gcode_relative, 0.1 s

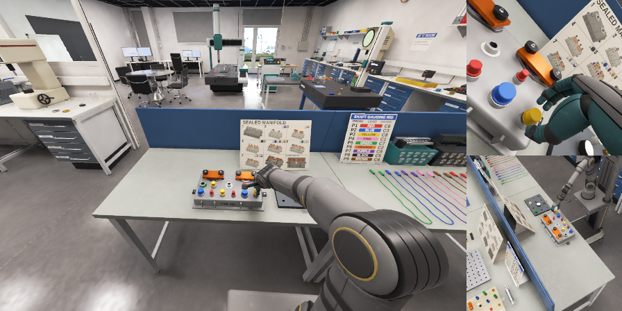R 504 81 104, 0 1 -100, 100 1 0, 34, tips 13 16 104, 20 62 105, 6 62 105. Base. Camera 27 163 639, 81 4 -59, 5 -100 0

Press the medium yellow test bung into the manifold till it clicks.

G91 G1 X0.0 Y1.0 Z-2.0 A0.0 B0.0 C0.0 S33.8
